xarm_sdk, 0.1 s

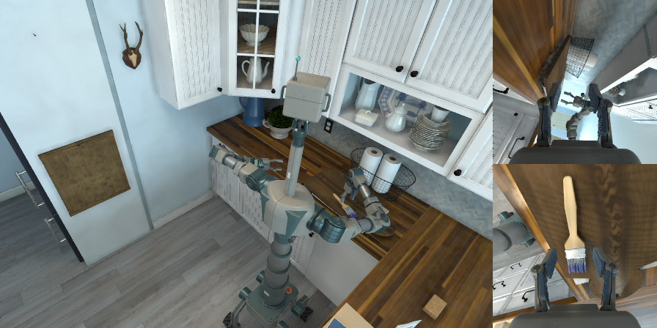R 528 -96 113, 2 0 -100, 91 -42 1, 63. L 460 397 136, 75 -65 -12, 27 14 95, 50. Base. Camera -881 -510 1469, 57 52 -64, 69 -72 3
right.set_servo_cartesian([527.8, -96.0, 113.0, 179.2, -0.4, 65.2])
right.set_gripper_position(557)
left.set_servo_cartesian([459.9, 396.6, 135.7, 97.0, 16.1, 50.8])
left.set_gripper_position(441)
base.move(0.0, 0.0, 0.0)

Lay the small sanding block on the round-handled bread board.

right.set_servo_cartesian([508.7, -148.9, 116.6, 179.7, -0.6, 59.4])
right.set_gripper_position(835)
left.set_servo_cartesian([459.7, 395.3, 136.2, 97.1, 16.1, 50.8])
